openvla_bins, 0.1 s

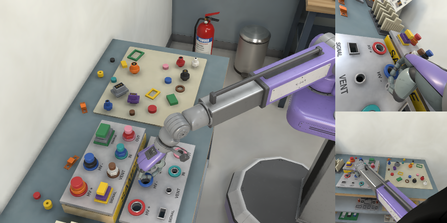R -56 226 1223, 6 67 74, -92 32 -23, 0, tips 18 39 103, 20 55 104, 6 33 76, -8 29 69, -17 31 61. Base. Camera 1086, 1 -69 -72

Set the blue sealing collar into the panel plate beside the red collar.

128 130 129 120 125 131 0 128 128 128 128 128 128 128 128 128 128 128 128 128 128 128 128 128 128
